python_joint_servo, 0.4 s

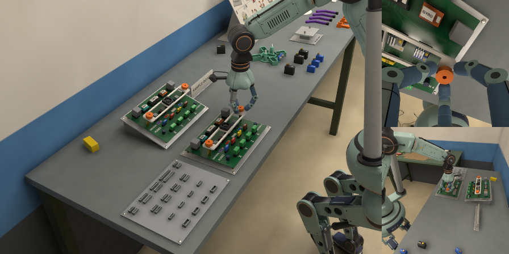R joints -54 17 95 -10 61 133, 288 390 70, 0 0 -100, 27 -96 0, 27, tips 0 -21 146, 17 12 146, -21 10 146. Torso joints 154. Base. Camera -500 1229 820, 64 -50 -59, -65 -76 -6
arm.servo_j([-0.941, 0.305, 1.665, -0.178, 1.063, 2.318])
arm.gripper.move(0.027)
arm.move_thumb(0.000, -0.021, 0.146)
arm.move_index(0.017, 0.012, 0.146)
arm.move_middle(-0.021, 0.010, 0.146)
torso.move(0.154)
base.move(0.000, 0.000, 0.000)

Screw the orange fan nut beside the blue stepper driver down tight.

arm.servo_j([-0.938, 0.305, 1.665, -0.171, 1.062, 1.377])
arm.gripper.move(0.031)
arm.move_thumb(0.000, -0.025, 0.147)
arm.move_index(0.020, 0.013, 0.146)
arm.move_middle(-0.022, 0.011, 0.146)
